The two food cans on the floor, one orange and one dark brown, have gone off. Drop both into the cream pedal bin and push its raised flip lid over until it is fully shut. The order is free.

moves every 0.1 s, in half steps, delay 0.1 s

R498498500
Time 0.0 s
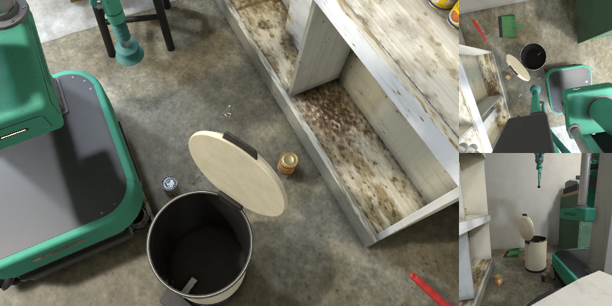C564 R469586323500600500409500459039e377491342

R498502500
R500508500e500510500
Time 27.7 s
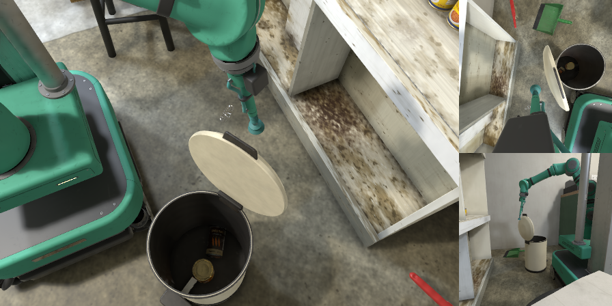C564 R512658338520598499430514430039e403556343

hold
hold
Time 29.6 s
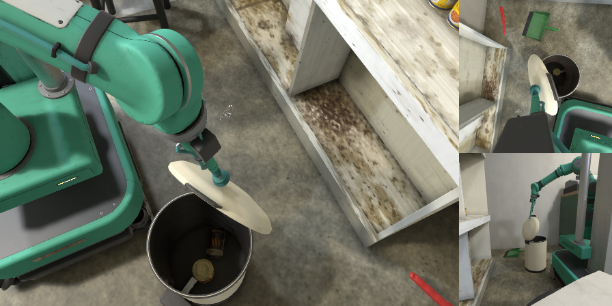C564 R491659308521598499430515430039e388552336

R451542437
R455550440
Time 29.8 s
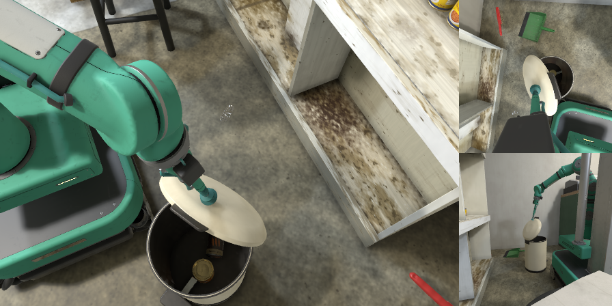C564 R486663301521598499430515430039e387552335

R456558444
R461562449
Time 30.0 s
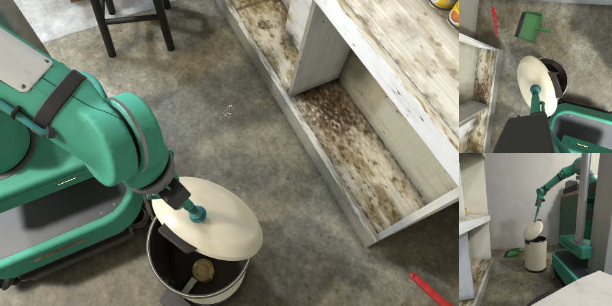C564 R481669294521598499430515430039e387553333

R466568454
R469574459
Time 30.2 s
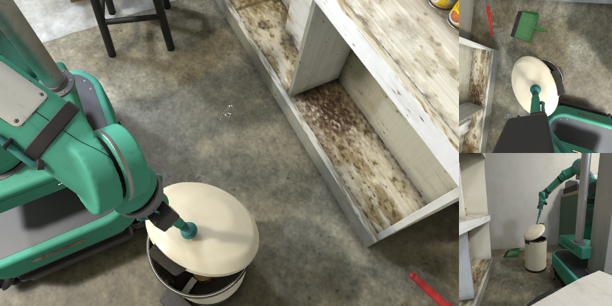C564 R477676289521598499430515430039e389554330

R474574468
R480570476
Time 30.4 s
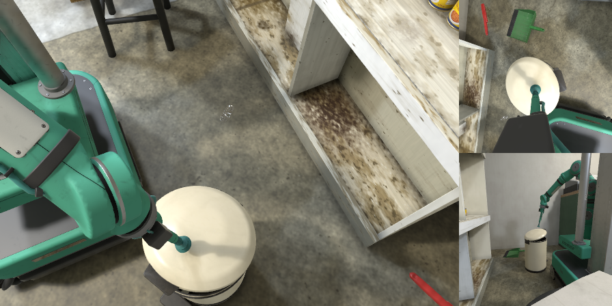C564 R474685285521598500430515430039e391556327

R485560483
R490548488
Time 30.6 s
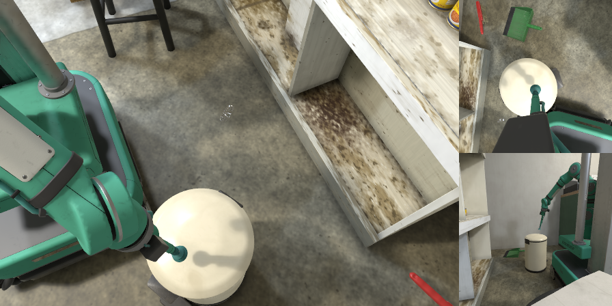C564 R472693283521598499430514430039e394559325

R495538493
R497532495
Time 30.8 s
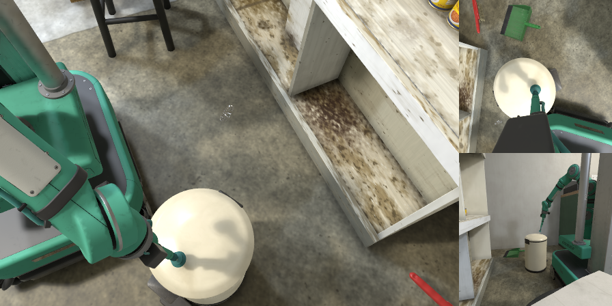C564 R471698281521598499430514430039e396560323

R498524498
R498518498
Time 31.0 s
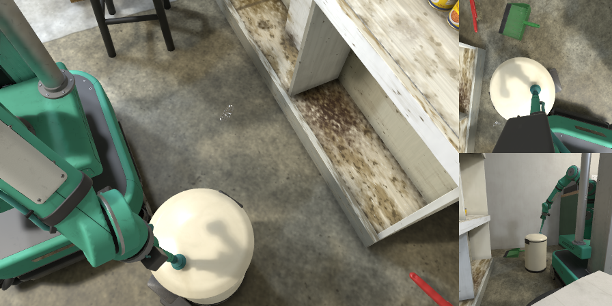C564 R471701281521598499430514430039e397561322

R498510500
R498504500
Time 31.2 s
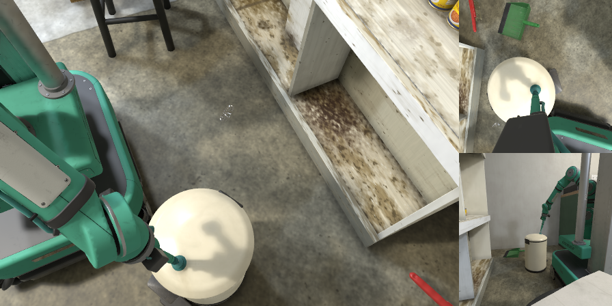C564 R471703281521598499430514430039e398562322

hold
hold
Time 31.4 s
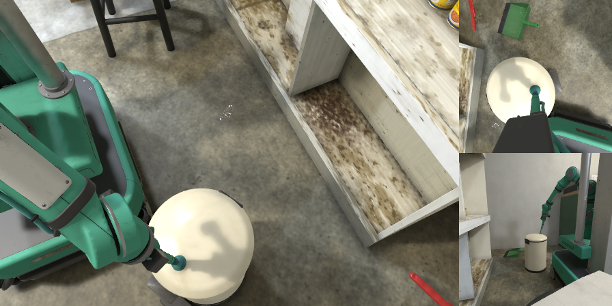C564 R471703281521598499430514430039e398562322

R500484502
R498464502
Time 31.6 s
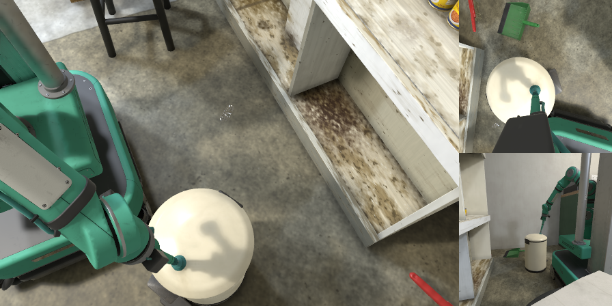C564 R471703281521598499430514430039e398562322

R496440501
R491422504
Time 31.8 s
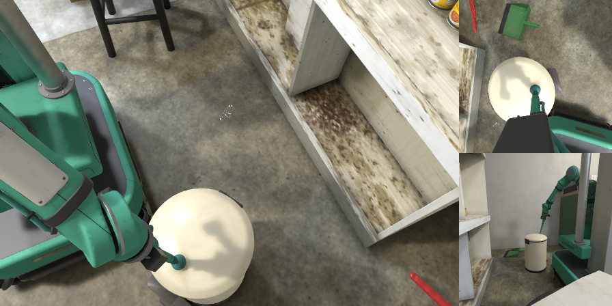C564 R470698281521598499430514430039e394559324

R482414511
R470418518
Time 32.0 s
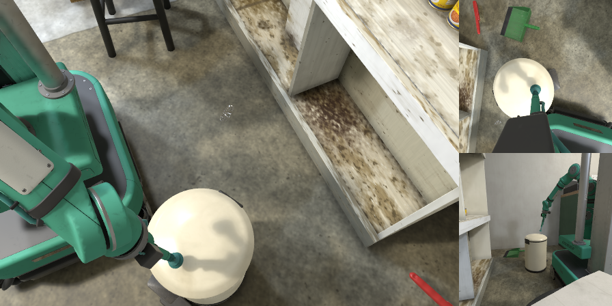C564 R469689282521598498430514430039e388556328

R465430520
R468444518
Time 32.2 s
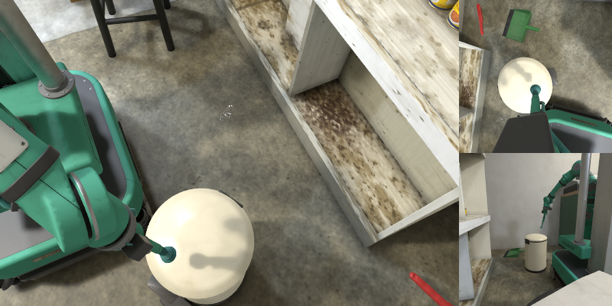C564 R466681284522598498430514430039e382553333

R477460514
R486474509
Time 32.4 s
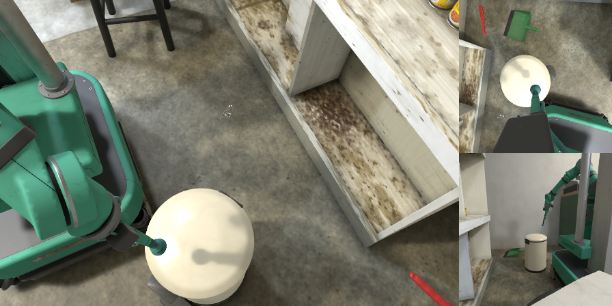C564 R463676286522598498430514430039e378552335

R491488506
hold
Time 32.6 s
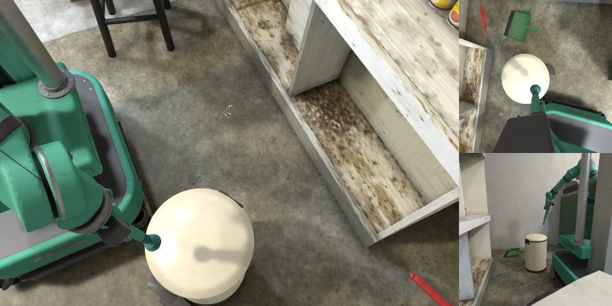C564 R461673287521598498430514430039e376551336

hold
hold
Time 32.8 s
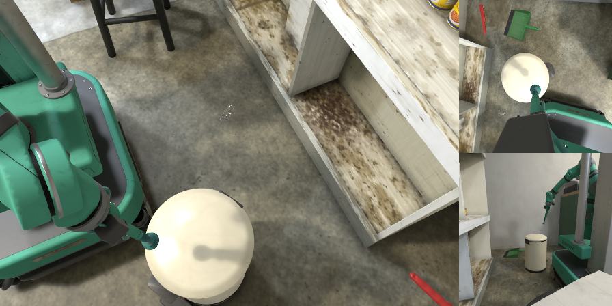C564 R461673287521598499430514430039e376551336

hold
hold
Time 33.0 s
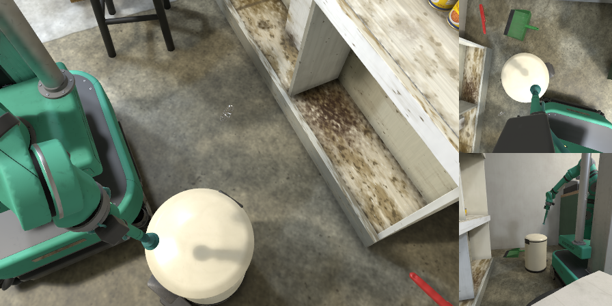C564 R461673287521598499430514430039e377551336

hold
hold
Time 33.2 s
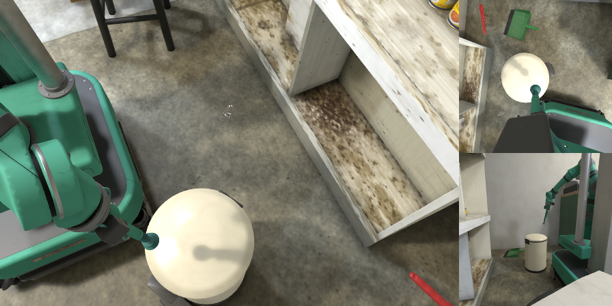C564 R461673287521598499430514430039e377551336

hold
hold
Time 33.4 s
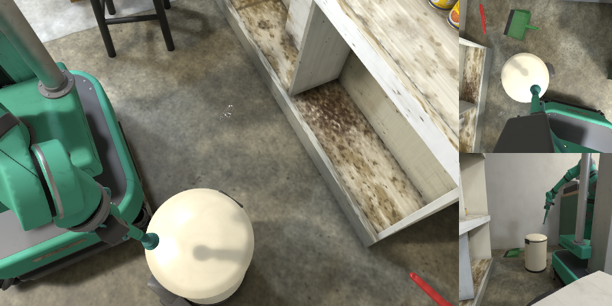C564 R461673287521598499430514430039e377551336

hold
hold
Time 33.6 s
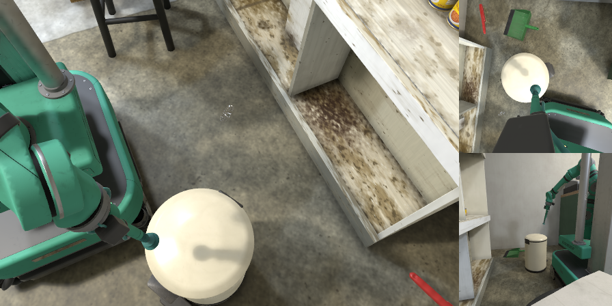C564 R461673287521598499430514430039e377551336

done
